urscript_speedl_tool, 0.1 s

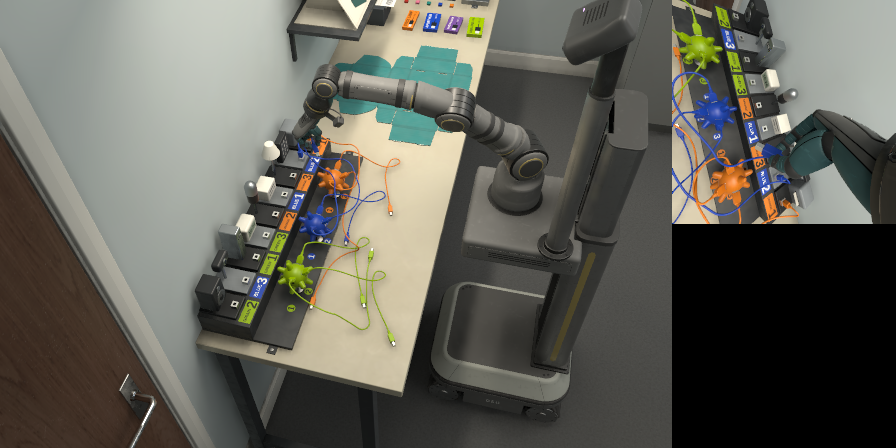R -141 1209 1283, 24 95 20, -95 27 -17, 1, tips 13 29 104, 13 48 105, 5 38 53. Base. Camera 1491, -5 77 64, 100 7 0

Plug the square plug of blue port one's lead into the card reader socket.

speedl(in_tool([-0.027, 0.130, 0.204, -0.58, 0.35, 0.75]), a=5)
rq_move(255)
set_thumb([0.000, 0.000, 0.000])
set_index([0.000, 0.000, 0.000])
set_middle([0.000, 0.000, 0.000])
set_base([0.000, 0.000, 0.00])
